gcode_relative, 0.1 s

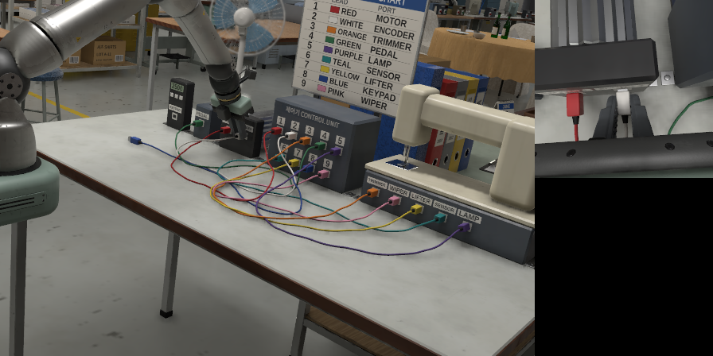R 768 20 868, 49 0 -87, 0 -100 0, 15. Base. Camera -619 -1156 1364, 75 57 -32, 64 -76 14

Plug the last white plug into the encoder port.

G91 G1 X0.6 Y0.0 Z0.1 A0.0 B0.0 C0.0 S0.0
